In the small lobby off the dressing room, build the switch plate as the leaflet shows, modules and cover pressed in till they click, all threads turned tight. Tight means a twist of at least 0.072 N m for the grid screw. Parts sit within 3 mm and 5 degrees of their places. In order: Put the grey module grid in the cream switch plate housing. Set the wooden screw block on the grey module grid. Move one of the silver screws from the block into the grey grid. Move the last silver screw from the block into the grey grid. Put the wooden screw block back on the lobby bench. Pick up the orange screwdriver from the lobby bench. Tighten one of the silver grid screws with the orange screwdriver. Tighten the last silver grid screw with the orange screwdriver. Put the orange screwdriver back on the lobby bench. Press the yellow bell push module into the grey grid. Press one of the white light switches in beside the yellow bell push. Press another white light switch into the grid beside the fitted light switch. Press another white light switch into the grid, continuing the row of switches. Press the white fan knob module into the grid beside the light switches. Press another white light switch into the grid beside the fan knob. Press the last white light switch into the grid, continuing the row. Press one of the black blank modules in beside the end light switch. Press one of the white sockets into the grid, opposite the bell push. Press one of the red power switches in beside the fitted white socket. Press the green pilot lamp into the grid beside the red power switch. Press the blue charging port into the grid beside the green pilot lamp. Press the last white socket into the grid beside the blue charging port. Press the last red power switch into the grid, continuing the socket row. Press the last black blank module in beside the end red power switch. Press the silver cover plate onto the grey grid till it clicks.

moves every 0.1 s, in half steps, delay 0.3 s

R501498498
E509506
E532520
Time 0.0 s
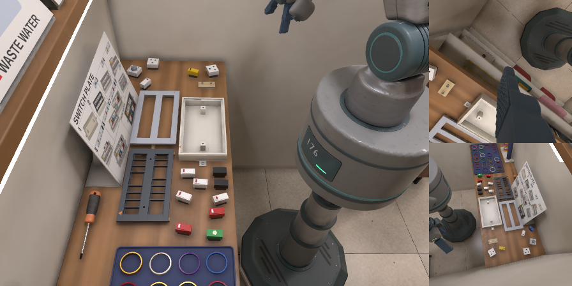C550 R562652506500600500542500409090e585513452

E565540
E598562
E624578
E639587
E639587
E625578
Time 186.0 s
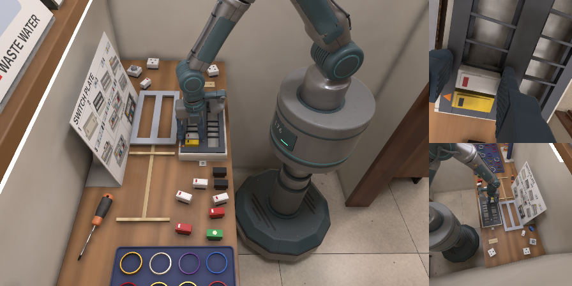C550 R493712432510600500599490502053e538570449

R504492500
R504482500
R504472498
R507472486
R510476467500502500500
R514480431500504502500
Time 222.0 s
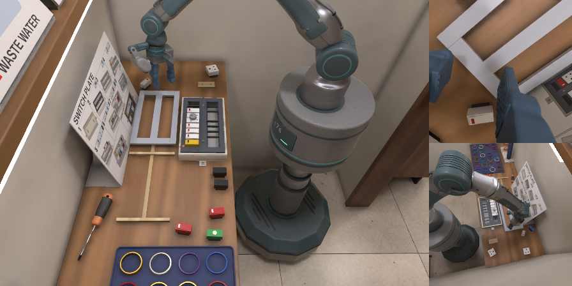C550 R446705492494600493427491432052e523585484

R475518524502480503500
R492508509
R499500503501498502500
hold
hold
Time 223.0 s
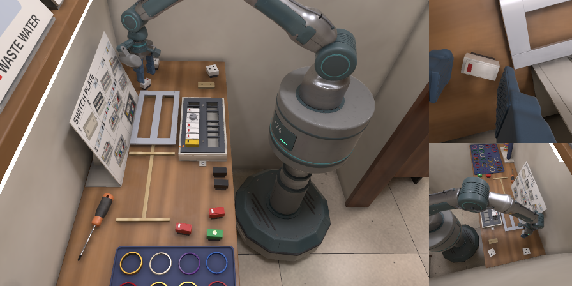C550 R432711503495600493451491413052e515598489

R504516500
R503512501
R503506501500500500460
R503502501500500500460
R504500498500500500460
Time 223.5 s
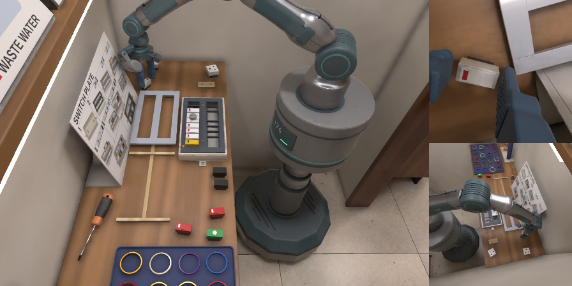C550 R432717503495600493450491414052e513601489

R504498498500500500490
R504496498500500500490
R505488497500498500490
R511474494500490500500
R530454484500468500500
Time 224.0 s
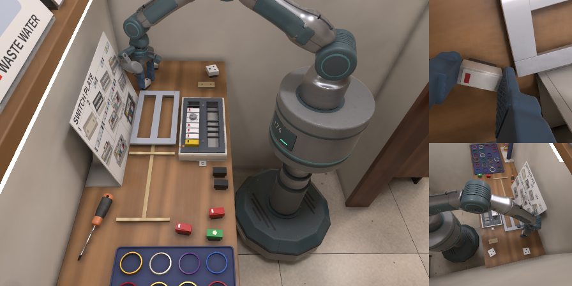C550 R432718503495600493450491414044e513601489

R548442471500444500500
R565440463500428500500
R573450457499420498500
R580464453500416498500
R585476451500416498500
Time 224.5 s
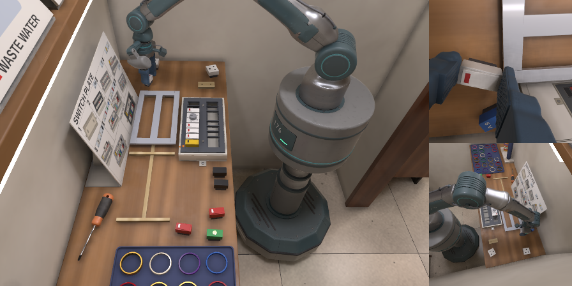C550 R441707498497600491484491402044e520589486

R588484450500416498500
R588492451501418498500
R589496449501418498500
R588498450500420497500
R588498449500418497500
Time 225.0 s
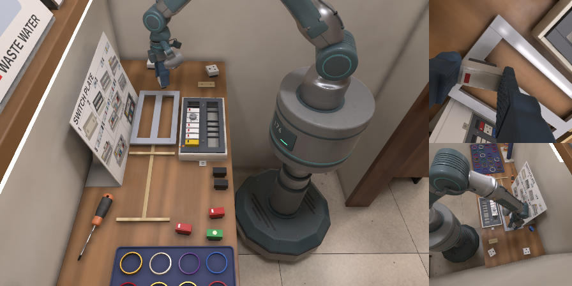C550 R462702486503600492556492418044e531575479

R587500452500420497500
R580506454500424500500
R569512462500432500500
R549512473500450498500
R531510483500468498500
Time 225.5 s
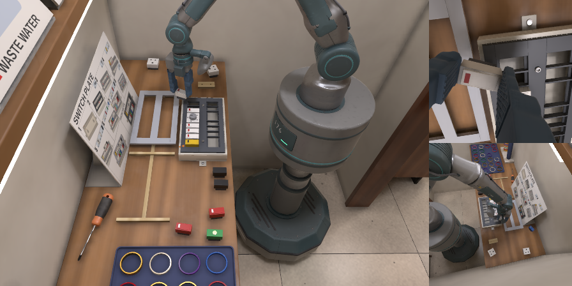C550 R484703473508600498597492476044e541566472

R516506492
R506502496500496500500
R502498500
hold
hold
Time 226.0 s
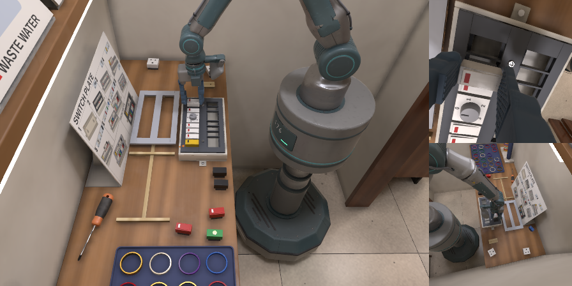C550 R491706469509600500600491503044e542565469

hold
R502504500
R502512500
R502518500
R502518498
R502518498
R504520500
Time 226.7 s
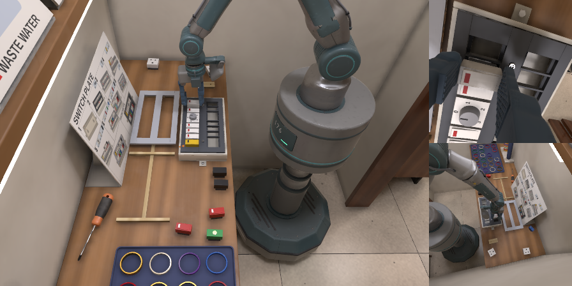C550 R491708470509600500600491503044e540566469

R504520500500500498500
R502520500
R502514500
hold
hold
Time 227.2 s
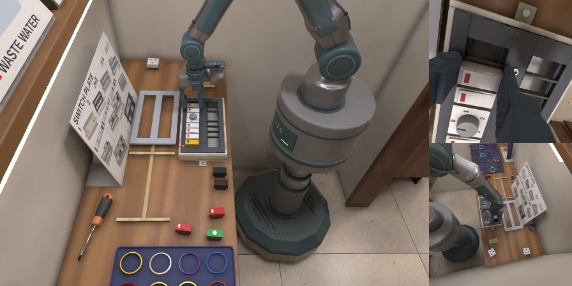C550 R491712470509600500600491503044e538568469

R502506500
R502500500500500498510
R502498500500500500508
hold
hold
R502498498
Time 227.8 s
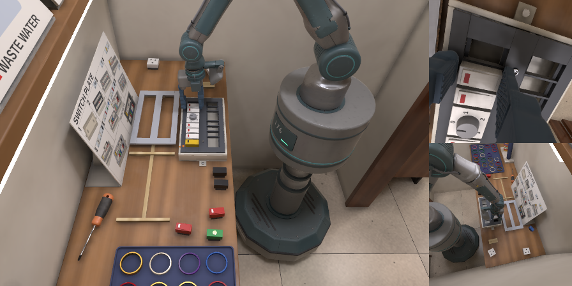C550 R491712470509600499600491503054e538568469

R504496498
R506492498
R506482500
R504472498
R507468486
R512470467
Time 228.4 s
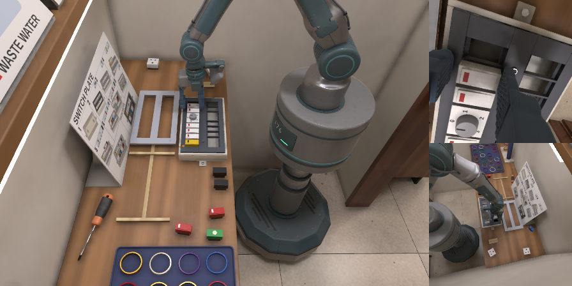C550 R492710470509600500600491503052e539567469

R524466435
R531464406
R537472384500502500500
R541486376
R541494372
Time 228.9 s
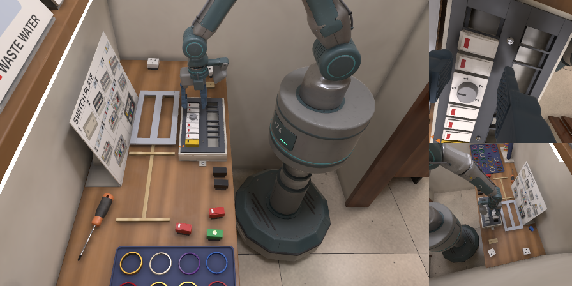C550 R496702457509600500600491503052e547562463

R540496372500502500500
R542498372
R543500372
R541508373
R539518377496502500500
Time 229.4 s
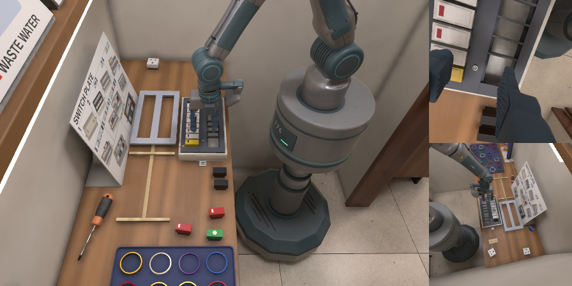C550 R506700424508600501600492501052e553560447

R536532387
R531542403
R522538433498502498500
R513526460
R506512484
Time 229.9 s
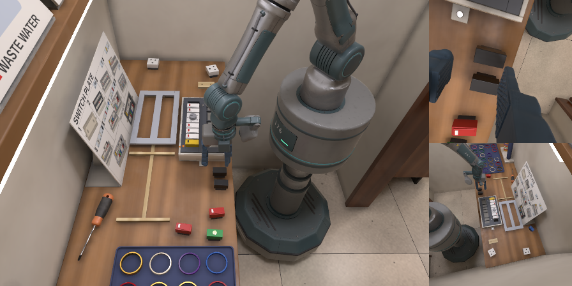C550 R516707394508600501600492500052e554566430

R502504496
hold
hold
hold
hold
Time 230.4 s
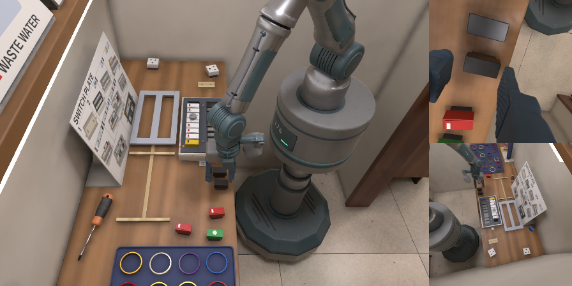C550 R517711389509600500600491499052e553569425

R502498504
R500498506
hold
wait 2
R506502502
R510508502500498502500
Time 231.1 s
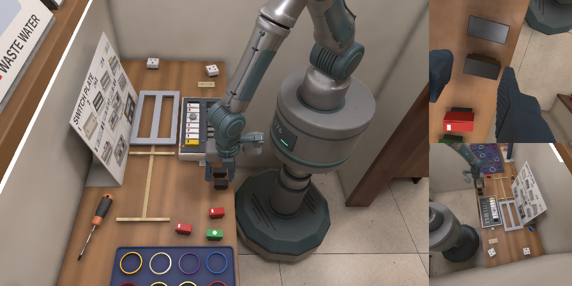C550 R517711389509600500600491499052e552569426

R508516502
R504520502
R500522502
R500518502500500500500
R500512502
R500506502500500500460
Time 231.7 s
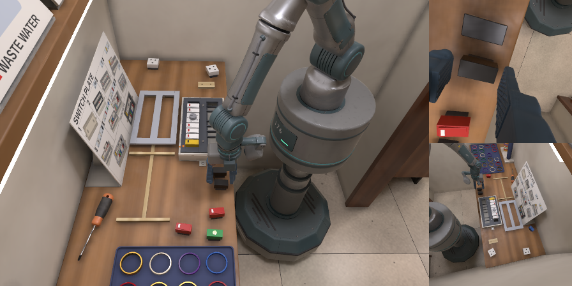C550 R518715389508600500600492500052e551571423

R500500502500500500460
R500498502500500500460
R500498502500500500490
R500496502500500500490
R502486502500500500490
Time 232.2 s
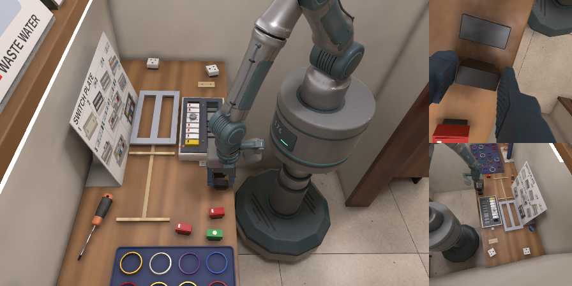C550 R518718389509600501600491500044e549572422

R502470502
R500436504
R498408514
R486414550
R475440589500498500500
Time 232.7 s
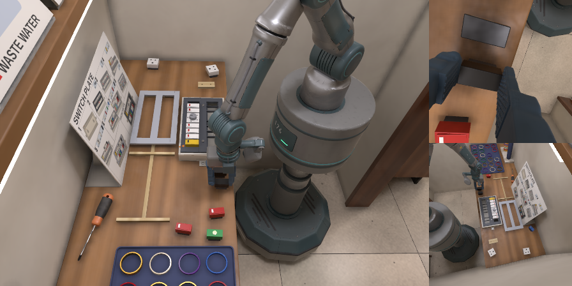C550 R518714389509600501600491500044e553569425

R466470617
R464488625
R465498627
R465500627
R465498627
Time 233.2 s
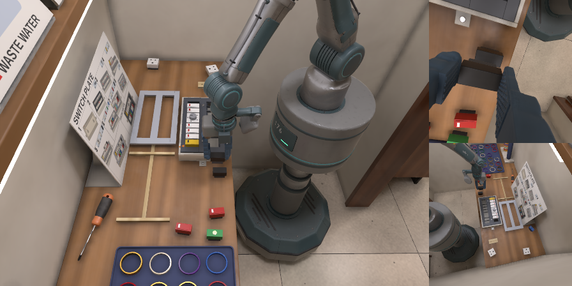C550 R512698408508600500600492501044e557560442

R465498627502498500500
R465500627
R464500627
R464500624502500502500
R466502622
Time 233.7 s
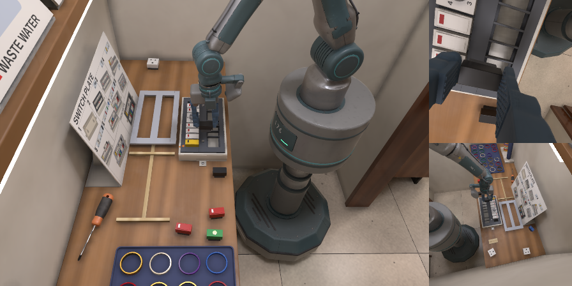C550 R502698440509600499600491502044e553559457

R469516613
R476530595502498500500
R483534559
R495532526
R502518504
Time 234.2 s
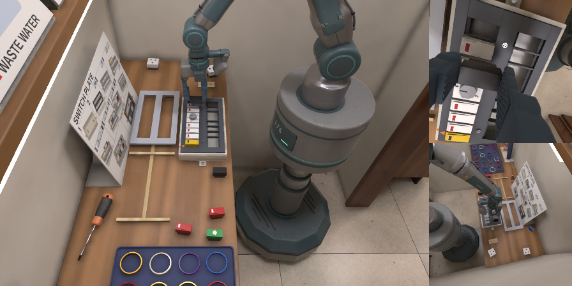C550 R493700471508600499600492502044e546562471

R502506500
hold
hold
hold
hold
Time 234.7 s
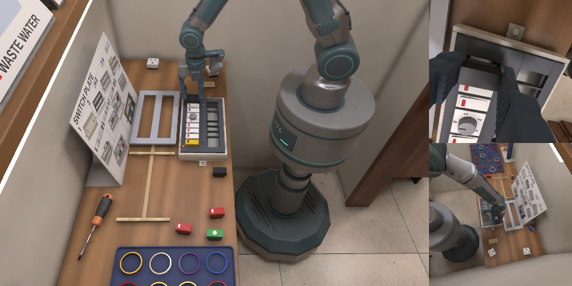C550 R491705476508600500600492503044e542565472

R504498496
hold
R504496496
hold
hold
hold
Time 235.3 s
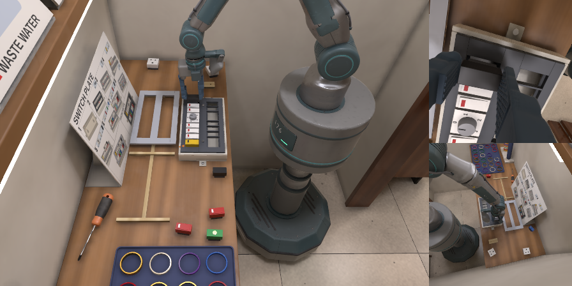C550 R491706476508600500600492503044e542565472

R502504500500500498500
R502512500498498496500
R502518500498498496500
R504520500
R504520500
R504520498
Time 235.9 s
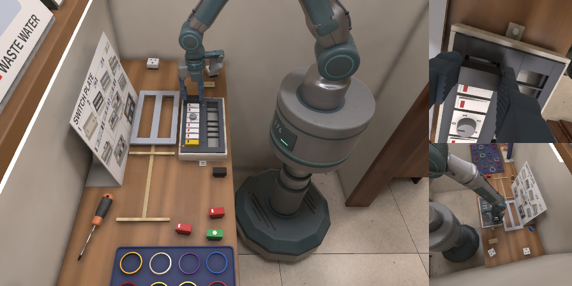C550 R491707476510599499599490503044e540567473

R504520498
R504520498
R504514498
hold
hold
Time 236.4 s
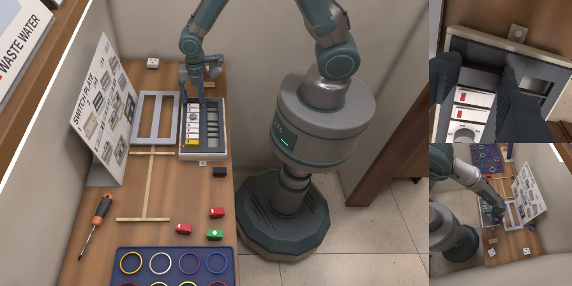C550 R491711476510600499599490503044e538568473

R504506498
R504502498500500496510
R504500498498500498509
R504500498498500498500
hold
hold
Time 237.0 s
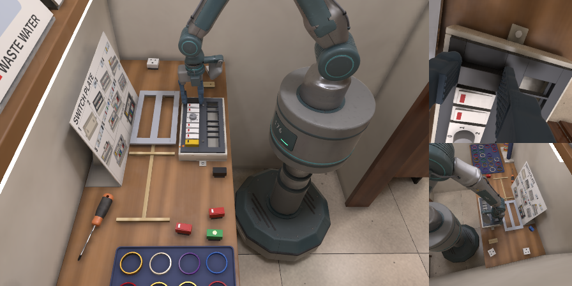C550 R491711476510599499599490503045e538568473

R504496498
R506492500
R506482500
R502474500500502500500
R496472506500512500500
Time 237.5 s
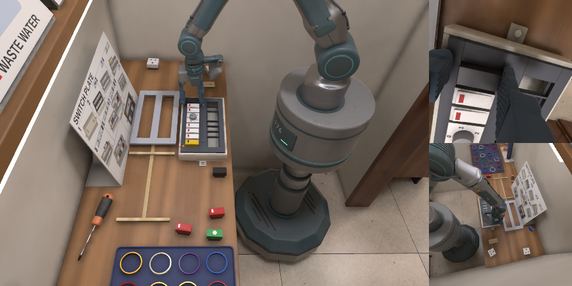C550 R491711476511599499599489503053e538568473

R487478517500528500500
R469482535500554502500
R453484551500576502500
R444488563498588502500
R441492566499592502500
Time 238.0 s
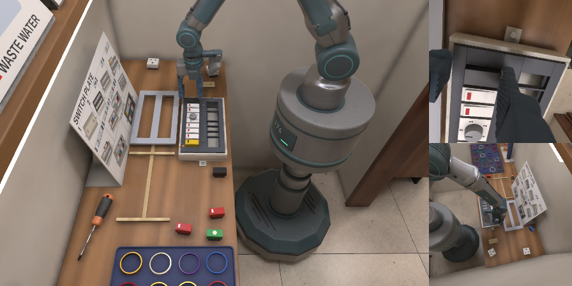C550 R488706480510599497598489482053e540567475

R440494568499592503500
R439496570501592502500
R439498569501592501500
R438498569501592503500
R440498569501592503500
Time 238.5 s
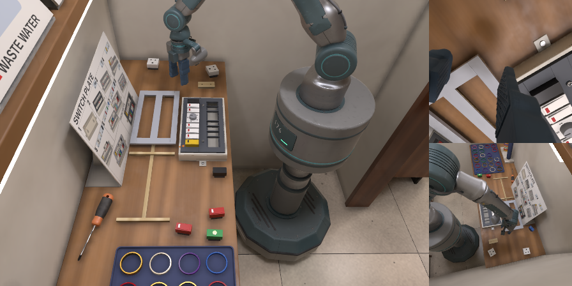C550 R472704497503599490553490416053e535573486

R438498570503592505503
R437498571504592504500
R440496571502592504500
R440498571502592501500
R440500571503594503500
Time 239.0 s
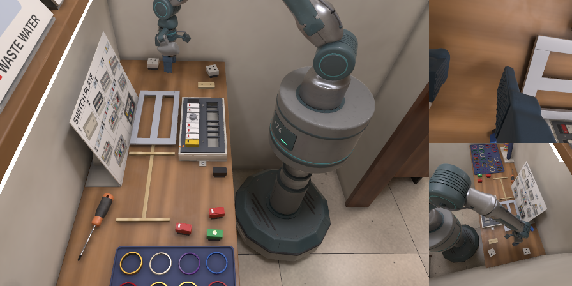C550 R455704516493599492473490404056e529581495

R441506570504594502500
R445512569504594502500
R449522562504588501500
R456528552504580502500
R470524537504560501500
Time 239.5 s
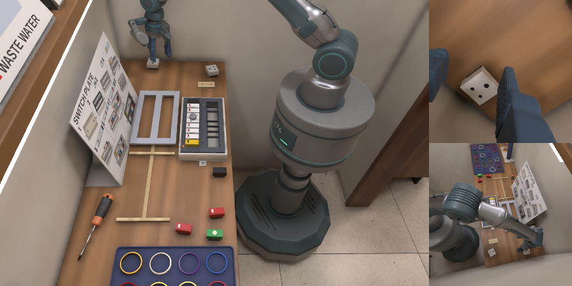C550 R439706535490600501410492458056e521595502

R484516522504538503500
R494506508502516502500
R500500502
hold
hold
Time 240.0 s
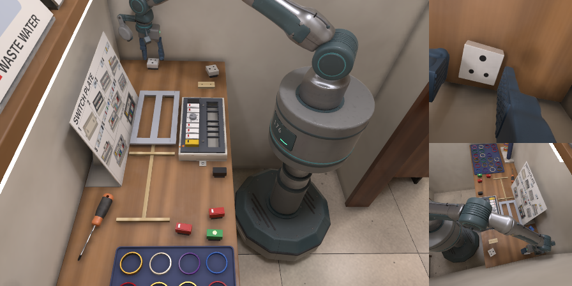C550 R431712544492599507400492503056e516607505

R502502496502500500500
R500508496
R500516496
R502518500
R504518500
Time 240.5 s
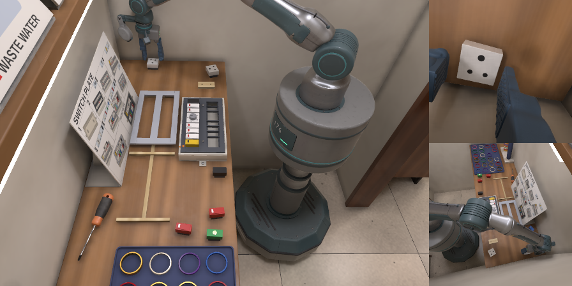C550 R431713543492599508400492503056e515608505

R504516498
R504512498
R504506498
hold
hold
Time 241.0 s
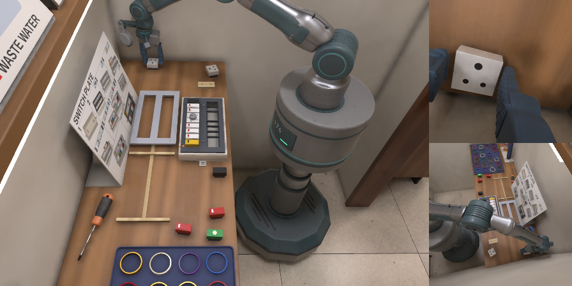C550 R431718543492599508400492503056e514611505

R504496500500502502460
R504496500500502502460
R502496500500500500460
R502498498500498500460
R502496498500500500490
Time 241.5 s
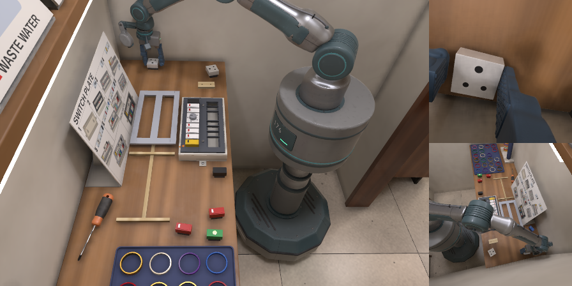C550 R431718544492599508400491504047e514610506

R504488498500500500490
R506480494500502500490
R520476474500510500500
R533482453500518500500
R534498452500516500500
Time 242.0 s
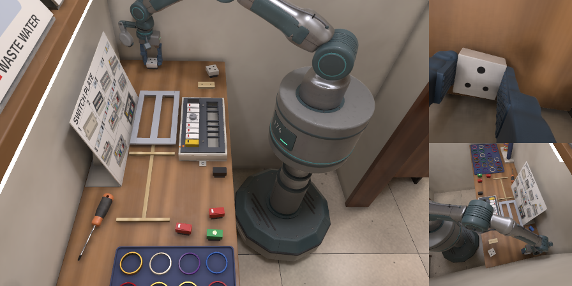C550 R431717543492599508400492504046e515609505

R525516468500512500500
R512520485
R505510493
R504500497
R504498499498500500500
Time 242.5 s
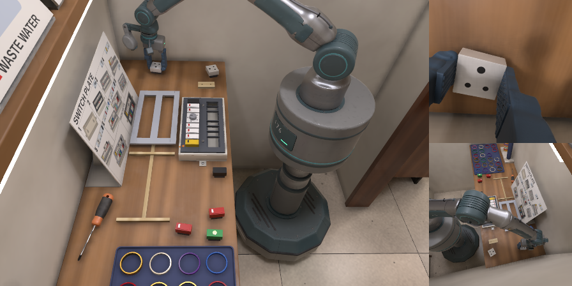C550 R437718534493599509402491515046e516602501

hold
hold
hold
R502498498500500500511
hold
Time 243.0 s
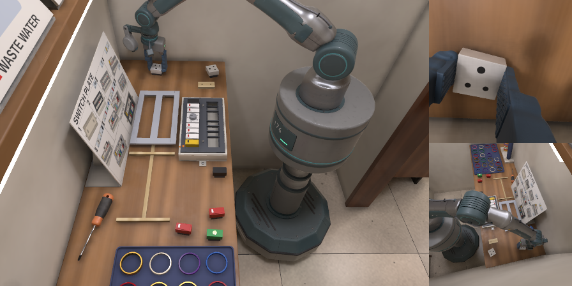C550 R437719534493599508402492515046e516602501

hold
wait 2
R502494500
R500490500
R500480500
R502470500
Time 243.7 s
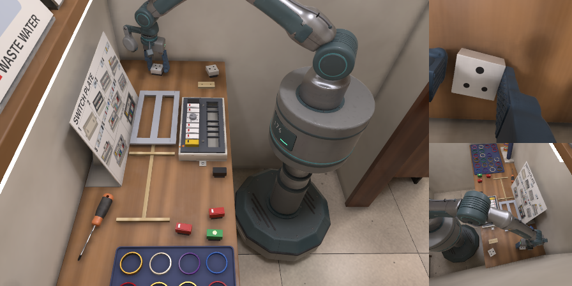C550 R437719534493599508402492515058e516602501

R504470497500496500500
R506476497500486500500
R507480493498462500500
R509480489498438500500
R512486486496424500500
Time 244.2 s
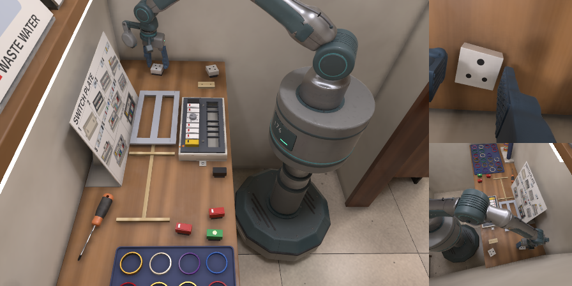C550 R437713534493599507401492511058e518599500

R510492485496418500497
R512496487496414499500
R513496486496414498496
R514496485497414498500
R513498485497414497500
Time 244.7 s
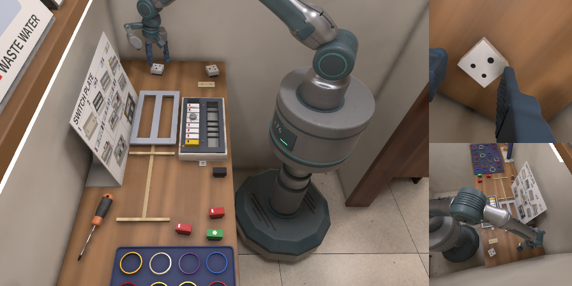C550 R439711531491600499415492447055e520596501

R513498487497422497500
R510498490498432497500
R508496493499450498500
R507498494499470498500
R506496497500486498500
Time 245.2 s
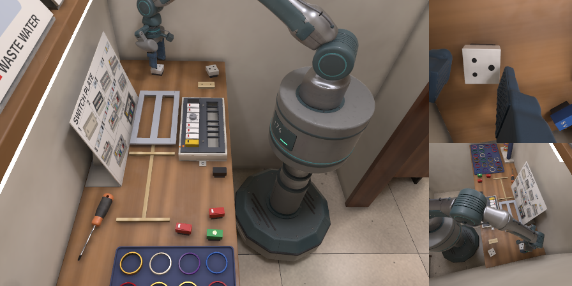C550 R441711528496600492472491405053e520597502

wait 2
R504498500
hold
R504502498500502502500
R504508498
R504516498
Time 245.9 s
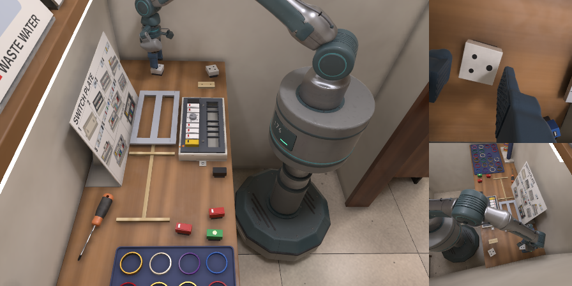C550 R442711527499600491485491401053e519598502

R504520499
R504520499
R502516500
R502510500
R502506500500500500460
